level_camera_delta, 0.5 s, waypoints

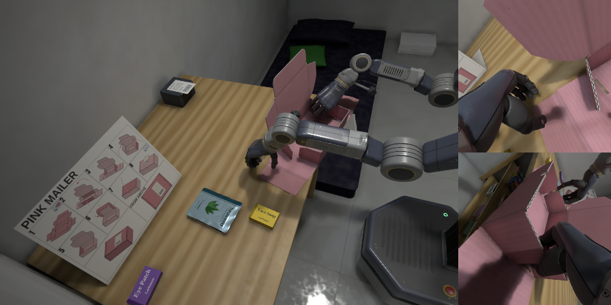R 252 813 855, -41 88 22, -59 -7 -81, 0, tips 19 42 122, 21 54 126, 5 50 124, -12 46 120, -27 47 109. L 22 783 607, 12 99 -8, 80 -15 -58, 43, tips 15 -18 124, 21 -76 125, 4 -77 125, -12 -77 121, -28 -79 109. Base. Camera 1613, -10 76 65, 99 14 0

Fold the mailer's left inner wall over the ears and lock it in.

R503516497501500499501t501532482i498475488m500491495r500498499l500500500 L504536499501500501500t500500500i500500500m500500500r500500500l500500500 B500500500
